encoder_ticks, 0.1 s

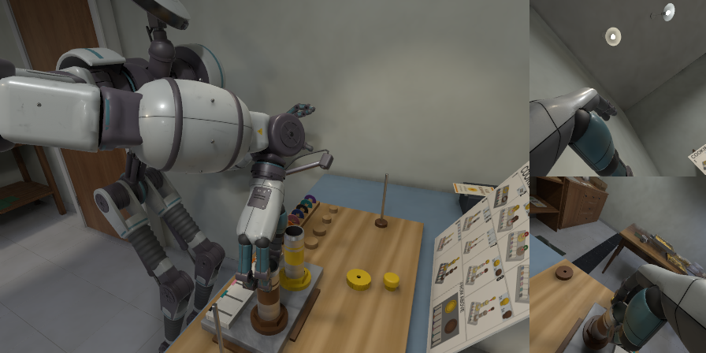R joints 133 51 -115 117 73 -106 150, 647 -317 160, 0 -1 -100, 7 -100 1, 35, tips 21 29 153, 34 85 155, 9 85 154. L joints -9 13 17 141 12 21 5, 477 313 249, 100 -1 -2, -2 9 -100, 119, tips 21 14 152, 30 -130 154, 6 -130 154. Torso joints 422. Base. Camera 876 -690 543, -47 79 -40, 87 49 -5
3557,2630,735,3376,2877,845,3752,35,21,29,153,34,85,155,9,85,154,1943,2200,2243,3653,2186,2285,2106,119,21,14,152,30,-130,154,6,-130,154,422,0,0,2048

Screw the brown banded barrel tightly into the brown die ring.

3558,2631,735,3377,2873,847,3747,35,21,28,153,34,86,155,9,86,154,1943,2200,2243,3653,2186,2286,2106,119,21,13,152,30,-130,154,6,-130,154,422,0,0,2048
